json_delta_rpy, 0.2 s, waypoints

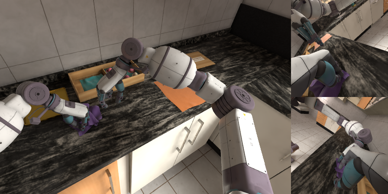R 724 -145 130, -1 1 -100, -7 100 1, 22, tips 21 29 153, 22 87 154, 9 54 93. L 735 5 22, 1 0 -100, 14 99 0, 0, tips 14 -54 150, 30 -62 155, 8 -54 86. Base. Camera 226 -8 662, 61 -38 -70, -47 -88 7

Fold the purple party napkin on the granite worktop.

{"right": {"position": {"x": -0.1, "y": -0.5, "z": -0.5}, "rotation": {"roll": -0.3, "pitch": 0.0, "yaw": 0.7}, "thumb": {"thumb_x": 0.2, "thumb_y": -0.1, "thumb_z": 0.1}, "index": {"index_x": 0.0, "index_y": 0.3, "index_z": 0.3}, "middle": {"middle_x": 0.0, "middle_y": 0.1, "middle_z": -0.7}}, "left": {"position": {"x": 0.3, "y": -0.3, "z": -4.7}, "rotation": {"roll": -0.1, "pitch": -0.1, "yaw": 0.8}, "thumb": {"thumb_x": 4.5, "thumb_y": -4.1, "thumb_z": -1.0}, "index": {"index_x": 1.0, "index_y": 7.4, "index_z": -2.6}, "middle": {"middle_x": 0.0, "middle_y": 0.0, "middle_z": -0.7}}, "base": {"forward": 0.2, "left": -0.4, "turn_left": 0.0}}
